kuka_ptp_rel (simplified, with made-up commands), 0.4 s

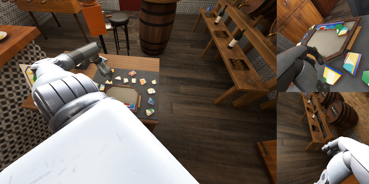R joints 70 78 -31 97 -101 92 -147, 560 -232 1346, 0 0 -100, 100 0 0, 96, tips 17 -13 122, 29 106 123, 6 107 125, -18 107 121. L joints -17 69 6 68 111 -87 -116, 279 610 879, 2 -1 -100, -18 98 -1, 29, tips 17 -15 109, 27 -77 110, 6 -44 74, -13 -40 66. Torso joints 772. Base. Head 47 57. Camera 97 51 1513, 37 40 -84, 73 -68 0

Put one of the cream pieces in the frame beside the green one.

R: PTP_REL {A1 0.14, A2 -0.05, A3 0.00, A4 -0.13, A5 0.01, A6 0.11, A7 -0.06}
L: PTP_REL {A1 9.96, A2 0.62, A3 -10.59, A4 -3.59, A5 -6.96, A6 -9.23, A7 -17.77}
L: GRIP(27.3)
L: SET_thumb({thumb_x -0.1, thumb_y 2.4, thumb_z -0.8})
L: SET_index({index_x -0.1, index_y -1.5, index_z -0.7})
L: SET_middle({middle_x 0.0, middle_y -0.1, middle_z 2.2})
L: SET_ring({ring_x 0.0, ring_y 0.0, ring_z 2.2})
SET_torso({t1 -1.0})
